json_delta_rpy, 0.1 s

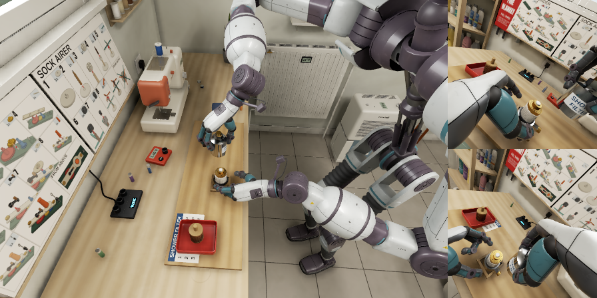R 568 -154 192, 0 0 -100, 99 16 0, 50, tips 21 17 153, 29 86 155, 6 88 154. L 551 -61 80, 37 -79 -49, -91 -42 0, 51, tips 21 -9 153, 21 -107 155, 8 -54 92. Camera 701 465 850, -17 -66 -74, -97 23 1

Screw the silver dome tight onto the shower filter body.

{"right": {"position": {"x": 0.3, "y": 19.7, "z": -1.4}, "grip": 0.29}, "left": {"position": {"x": 3.4, "y": -6.8, "z": -8.3}, "rotation": {"roll": -0.7, "pitch": 0.0, "yaw": 0.0}}}
